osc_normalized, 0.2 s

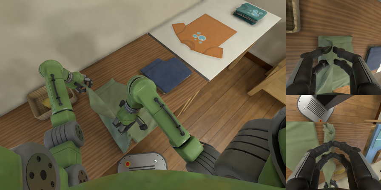R 266 70 249, -20 36 -91, -58 71 41, 0, tips 18 -6 148, 18 6 146, -18 4 146, -18 -7 148. L 562 287 151, 26 -25 -93, 58 -73 35, 0, tips 18 3 143, 18 -13 144, -18 -9 141, -18 7 140. Base. Head -5 62. Camera 96 -5 855, 47 -4 -88, -9 -100 0

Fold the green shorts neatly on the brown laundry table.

[0.105, -0.133, 0.002, -0.015, 0.022, -0.004, 1.00, 0.000, 0.000, 0.000, 0.000, 0.000, 0.000, 0.000, 0.000, 0.000, 0.000, 0.000, 0.000, 0.054, -0.064, -0.009, 0.059, 0.019, 0.013, 1.00, 0.000, 0.000, 0.000, 0.000, 0.000, 0.000, 0.000, 0.000, 0.000, 0.000, 0.000, 0.000, 0.000, 0.000, 0.000, 0.000, 0.000]
